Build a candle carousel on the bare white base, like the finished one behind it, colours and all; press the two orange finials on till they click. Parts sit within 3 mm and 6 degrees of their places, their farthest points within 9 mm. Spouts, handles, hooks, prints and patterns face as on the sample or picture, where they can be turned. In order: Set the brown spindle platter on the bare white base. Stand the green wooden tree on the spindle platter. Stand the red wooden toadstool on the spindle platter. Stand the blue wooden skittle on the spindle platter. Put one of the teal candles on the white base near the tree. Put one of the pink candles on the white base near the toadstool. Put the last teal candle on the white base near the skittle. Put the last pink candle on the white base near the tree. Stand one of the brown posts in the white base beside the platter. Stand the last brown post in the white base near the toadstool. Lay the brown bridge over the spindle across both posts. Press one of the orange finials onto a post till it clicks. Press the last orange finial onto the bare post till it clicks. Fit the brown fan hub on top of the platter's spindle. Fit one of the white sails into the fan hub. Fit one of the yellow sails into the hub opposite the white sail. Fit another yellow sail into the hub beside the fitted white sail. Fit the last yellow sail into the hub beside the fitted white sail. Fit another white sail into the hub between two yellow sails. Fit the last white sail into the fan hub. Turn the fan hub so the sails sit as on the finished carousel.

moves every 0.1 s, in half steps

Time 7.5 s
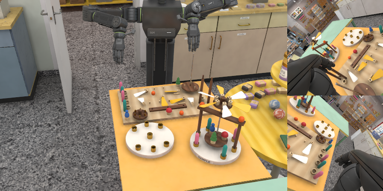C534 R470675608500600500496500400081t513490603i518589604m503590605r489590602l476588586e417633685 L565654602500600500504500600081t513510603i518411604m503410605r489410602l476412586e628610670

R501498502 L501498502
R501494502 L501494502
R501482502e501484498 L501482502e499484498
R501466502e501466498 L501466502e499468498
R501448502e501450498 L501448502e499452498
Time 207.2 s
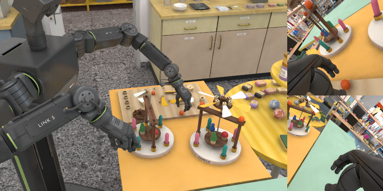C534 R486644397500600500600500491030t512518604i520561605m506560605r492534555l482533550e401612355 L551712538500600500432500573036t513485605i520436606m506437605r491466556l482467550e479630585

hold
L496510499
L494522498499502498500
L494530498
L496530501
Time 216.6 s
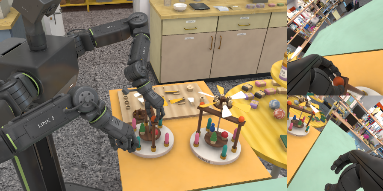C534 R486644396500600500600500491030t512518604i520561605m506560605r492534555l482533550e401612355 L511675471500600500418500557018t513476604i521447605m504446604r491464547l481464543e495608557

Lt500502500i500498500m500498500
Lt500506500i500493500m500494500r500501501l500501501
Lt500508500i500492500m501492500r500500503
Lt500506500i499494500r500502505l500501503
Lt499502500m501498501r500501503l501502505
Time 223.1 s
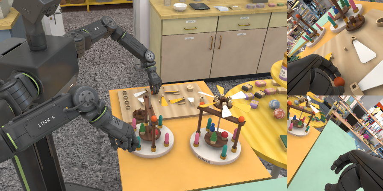C534 R486644397500600500600500491030t512518604i520561605m506560605r492534555l482533550e402612355 L515719586500600500454500589018t512477604i520447605m505447605r492466555l482468550e450627605

Lt501488497i499506498m500505498l501500498
hold
L498496499t501489497i499506498m500505498r500500498l501500498
L499480498r500500498
L497460495500502500500r500500498l500500498
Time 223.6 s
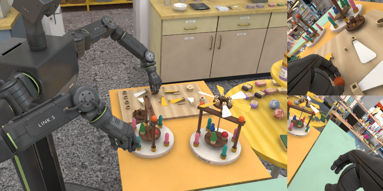C534 R486644397500600500600500491030t512518604i520561605m506560605r492534555l482533550e402612355 L515718586500600500454500589016t512476604i520448605m505447605r492466552l483467547e450627605

L495444482500504500500r500500498l500500498
L492434462500510500500
L487428434500516500500r500500498l500499498
L484424408500524500500
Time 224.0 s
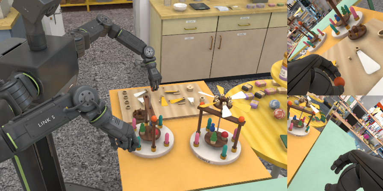C534 R486644397500600500600500491030t512518604i520561605m506560605r492534555l482533550e402612355 L514708581500600500458500591016t512476604i520448605m505447605r492466550l482467545e444626607

L483420389500526500500r500500498
L480418383500528500500
L479418378500526500500
L477418378500526500500
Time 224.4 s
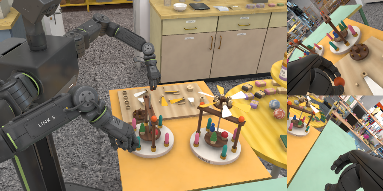C534 R486644397500600500600500491030t512518604i520561605m506560605r492534555l482533550e402612355 L512696563500600500472500596016t512476604i520448605m505447605r492466549l482466544e442625608

L477418378498526499500t502489497r500499499l500499499
L479418378498526499500
L479418378498526501500
L479418378498526501500
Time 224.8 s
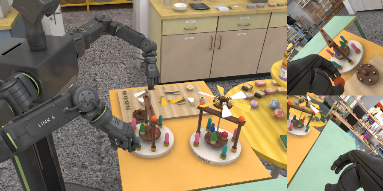C534 R486644397500600500600500491030t512518604i520561605m506560605r492534555l482533550e402612355 L509683543500600500486500599016t513476604i520448605m505447605r492466548l482466543e447624606

L479418378500526500500r499499499l500499500
L479420380500528500500
L479430388500528500500
L481446402498526499500
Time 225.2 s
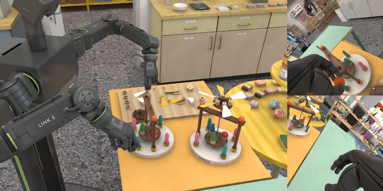C534 R486644397500600500600500491030t512518604i520561605m506560605r492534555l482533550e402612355 L506670524500600501501499600016t513476604i520448605m505447605r491465547l482465543e459622601

L484480429498518499500e552490469
L489508456e533496478
L493518479e516498488
L496514493e508500494
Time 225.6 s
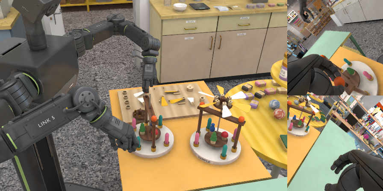C534 R486644397500600500600500491030t512518604i520561605m506560605r492534555l482533550e401612355 L504669514500600500509500600016t513476604i520448605m505447605r491465547l482465543e465621598

hold
hold
hold
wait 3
L497500503
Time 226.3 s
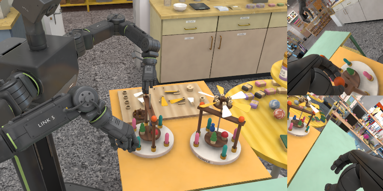C534 R486644397500600500600500491030t512518604i520561605m506560605r492534555l482533550e401612355 L504670514500600500509500600016t513476604i520448605m505447605r491465547l482465543e465621597

hold
hold
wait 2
L498500499
L501504498
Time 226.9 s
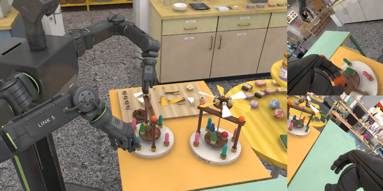C534 R486644397500600500600500491030t512518604i520561605m506560605r492534555l482533550e401612355 L504670514500600500509500600016t513476604i520448605m505447605r491465547l482465543e465621598

L501508496499500502500
L501510498
L499508498
L498506499
